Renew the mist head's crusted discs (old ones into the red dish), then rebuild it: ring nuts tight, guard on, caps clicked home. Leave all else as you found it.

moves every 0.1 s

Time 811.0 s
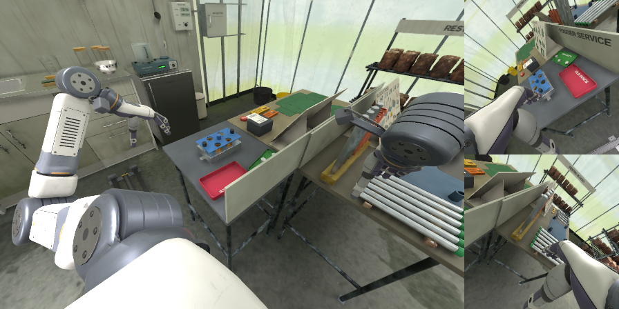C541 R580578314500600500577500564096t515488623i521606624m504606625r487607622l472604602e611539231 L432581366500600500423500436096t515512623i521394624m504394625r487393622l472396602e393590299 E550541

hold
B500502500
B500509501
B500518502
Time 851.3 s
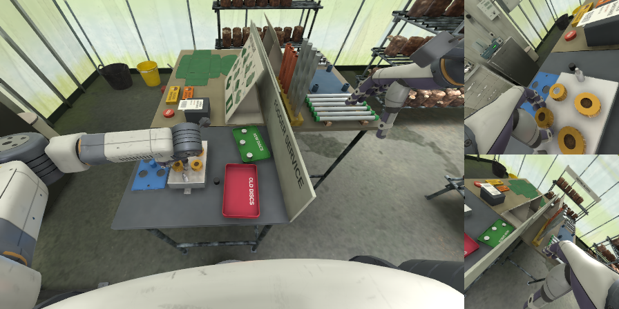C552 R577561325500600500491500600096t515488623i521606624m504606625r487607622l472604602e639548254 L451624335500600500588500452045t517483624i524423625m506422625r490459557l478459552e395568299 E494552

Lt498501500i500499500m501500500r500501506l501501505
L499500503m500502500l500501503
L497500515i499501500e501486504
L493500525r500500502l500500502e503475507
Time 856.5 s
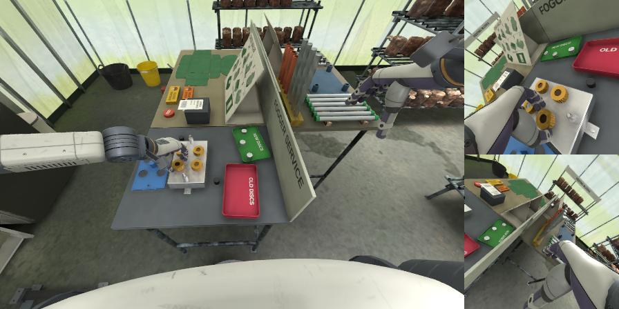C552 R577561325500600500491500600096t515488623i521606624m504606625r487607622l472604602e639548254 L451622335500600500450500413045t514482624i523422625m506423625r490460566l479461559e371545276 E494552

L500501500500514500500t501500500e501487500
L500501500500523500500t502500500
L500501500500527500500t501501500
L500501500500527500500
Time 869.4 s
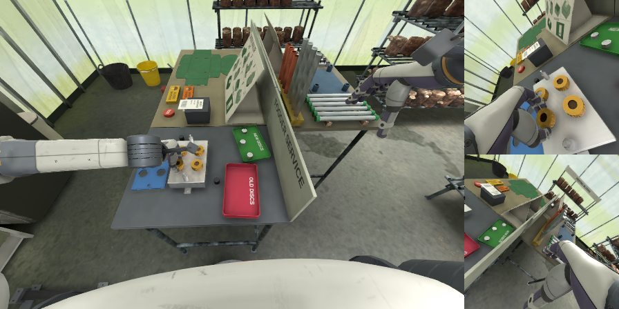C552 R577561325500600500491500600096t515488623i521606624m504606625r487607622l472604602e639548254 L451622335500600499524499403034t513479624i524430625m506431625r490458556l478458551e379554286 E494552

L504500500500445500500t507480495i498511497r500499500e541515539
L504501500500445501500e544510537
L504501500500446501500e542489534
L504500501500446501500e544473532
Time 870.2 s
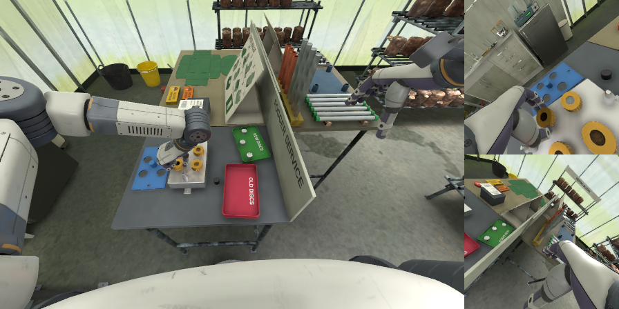C552 R577561325500600500491500600096t515488623i521606624m504606625r487607622l472604602e639548254 L451622334500600500600500501034t515478624i523429625m506431625r490457556l478458551e406544308 E494552

L502493503e505487501
L502493502500500500500e505489501
Lt500481495i499513497e502492500
hold
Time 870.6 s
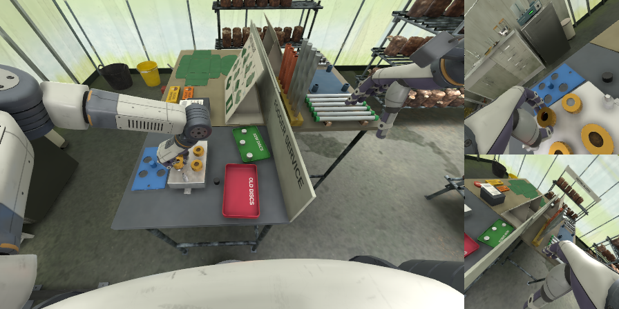C552 R577561325500600500491500600096t515488623i521606624m504606625r487607622l472604602e639548254 L451620335500600500600500504034t518479624i523429625m506432625r490457556l478458551e408540307 E494552

hold
hold
L502492501500501500500
L506484503500503500500t499481495e507483500
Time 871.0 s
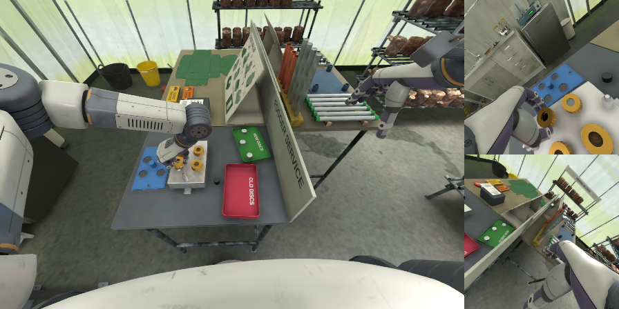C552 R577561325500600500491500600096t515488623i521606624m504606625r487607622l472604602e639548254 L451619335500600500600500503034t517479624i523429625m506432625r490457556l478458551e408539307 E494552

L519479511500509500500e521475504
L534480519500515500500e531479508
L545488525500520500500e537491511
L549498527500523500500e538503512
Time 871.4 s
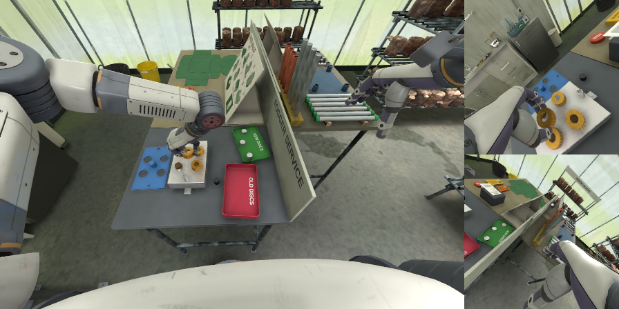C552 R577561325500600500491500600096t515488623i521606624m504606625r487607622l472604602e638548254 L463612341500600500599500485034t515479624i523429625m506432625r490457556l478458551e419532310 E494552

L550508527500525500500m500508498e537513512
L547516526500525500500e535516510
L545525524501525500500e534517508
L540532523501524500500
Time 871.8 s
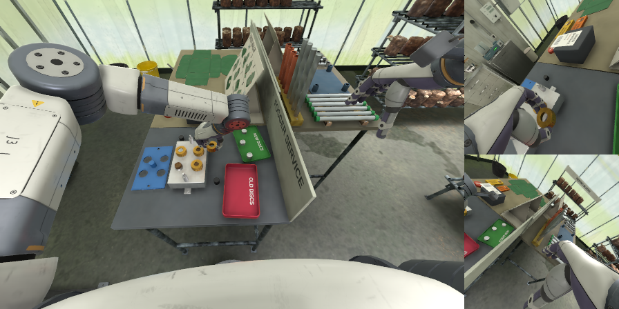C552 R577561325500600500491500600096t515488623i521606624m504606625r487607622l472604602e639548254 L483618352499600499588500452034t515479624i523429625m506431625r490457556l478458551e434538314 E494552

L530537517501521499500
L520539511500516499500
L510531505501510499500
L503521502
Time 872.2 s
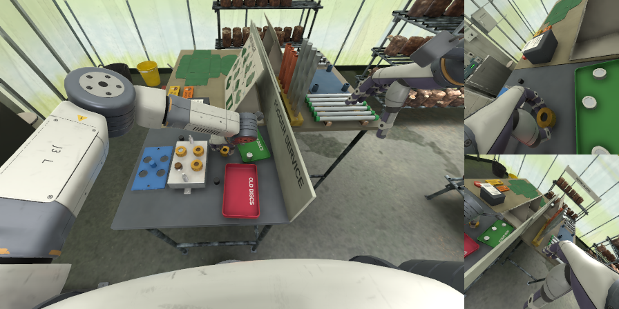C552 R577561325500600500491500600096t515488623i521606624m504606625r487607622l472604602e639548254 L492632357500600499574500433034t515479624i523429625m506431625r490457556l478458551e441547315 E494552

hold
L499503499500500500500
hold
hold
Lt500481496i499512497
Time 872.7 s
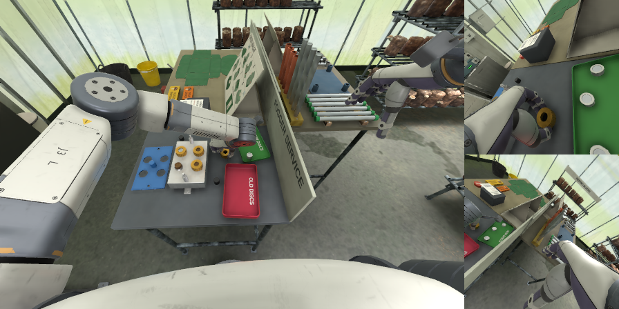C552 R577561325500600500491500600096t515488623i521606624m504606625r487607622l472604602e639548254 L492635357500600500573500432034t515479624i523429625m506431625r490457556l478458551e441548315 E494552

L500500500t500490499i500506499m500504499
L500501500t501500500i499500500m500501500
Lt501502500i500497500m500498500
L500500500t501503500i500495500m500496500
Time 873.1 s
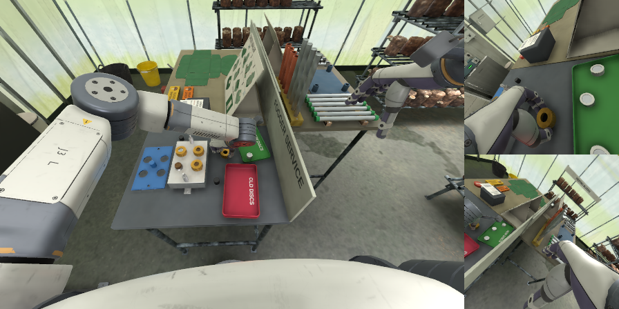C552 R577561325500600500491500600096t515488623i521606624m504606625r487607622l472604602e639548254 L492635357500600500574500432037t515481624i523428625m506431626r490457556l478458551e441549316 E494552

L500499500t500505500i500493500m500490500r500501502l500501501
L500497500t500505500i500495500r500500504l501503503
L500493500t500502500m500495500r500502506l500502505
L500488500r500501503
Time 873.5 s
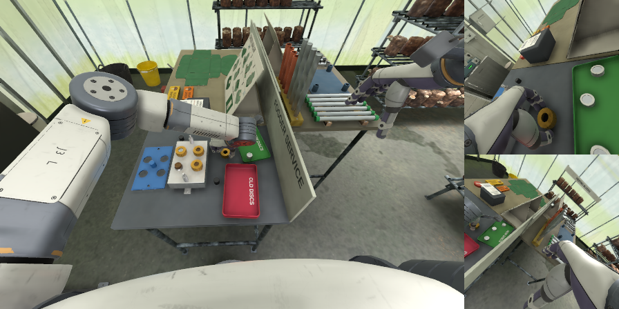C552 R577561325500600500491500600096t515488623i521606624m504606625r487607622l472604602e639548254 L492633357500600500573500432049t515486624i523422625m506421626r490458560l479461554e441548315 E494552

L496479498500502500500i501500500r500503504l500500502
L489469494500506500500r500502503l501500502
L478464489500510500500r500501503
L468467483500514500500r500500502
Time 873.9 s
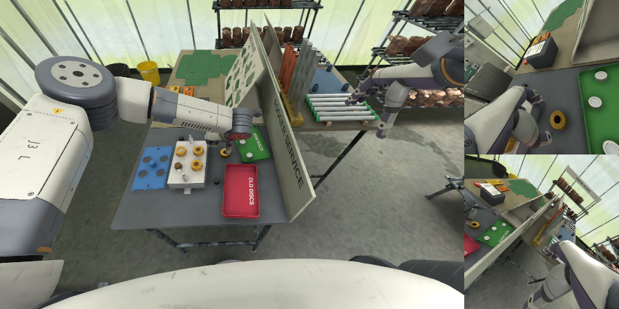C552 R577561325500600500491500600096t515488623i521606624m504606625r487607622l472604602e638548254 L489624355500600500570500428049t515485624i524422625m506421626r490461564l479461557e433540314 E494552

L461475478500517500500l500500502
L457483476499518500500r500499501
L455490475499518500500l500500502e442482474
L454495475500518500500e442486469
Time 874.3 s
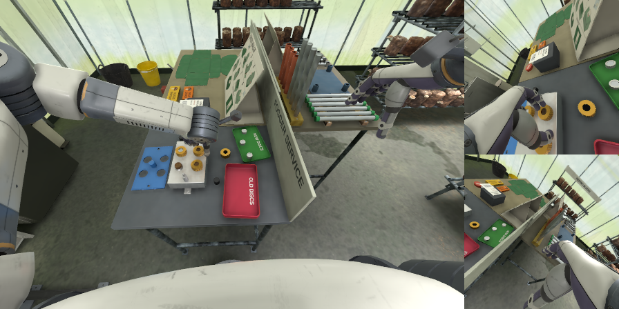C552 R577561325500600500491500600096t515488623i521606624m504606625r487607622l472604602e639548254 L471614346500600500548500412049t515485624i524422625m506421626r490460566l479461559e409531306 E494552

L455502475500518500500e443494466
L457508476499517500500e448502465
L465512480499514500500e458505469
L478514487500510500500e472511479
